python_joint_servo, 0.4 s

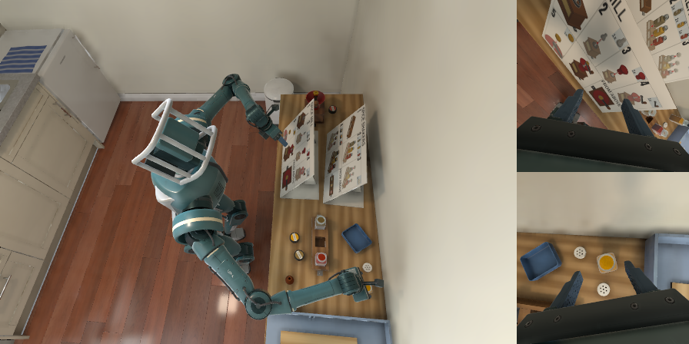R joints 66 60 -64 67 -105 63 4, 606 -479 955, 45 1 -89, 3 -100 0, 76. L joints 85 50 -65 129 -104 98 103, 419 160 1103, 42 -7 -90, 41 -87 27, 70. Torso joints 431. Base. Camera 296 -589 2192, 0 49 -87, 98 -18 -10
right.servo_j([1.158, 1.041, -1.121, 1.173, -1.826, 1.106, 0.064])
right.gripper.move(0.076)
left.servo_j([1.476, 0.864, -1.139, 2.255, -1.810, 1.716, 1.801])
left.gripper.move(0.070)
torso.move(0.431)
base.move(0.000, 0.000, 0.000)

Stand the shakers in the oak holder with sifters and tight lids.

right.servo_j([1.143, 1.021, -1.122, 1.130, -1.819, 1.077, 0.023])
left.servo_j([1.476, 0.863, -1.139, 2.254, -1.810, 1.716, 1.800])
